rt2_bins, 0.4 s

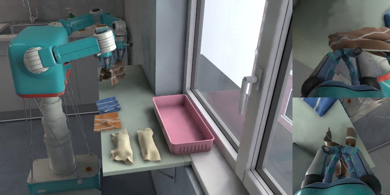R 354 52 171, 4 5 -100, -19 98 4, 8, tips 0 -10 123, 7 0 122, 0 11 123, -7 0 123. L 437 175 171, -5 -6 -100, 19 -98 5, 4, tips 0 11 121, 1 0 123, 0 -7 122, -11 0 121. Base. Camera 376 -1494 768, 12 88 -47, 99 -15 -1

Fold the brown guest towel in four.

0 131 118 128 128 129 169 255 128 128 128 128 128 128 128 128 128 128 128 128 107 129 129 128 128 171 255 128 128 128 128 128 128 128 128 128 128 128 128 128 128 128
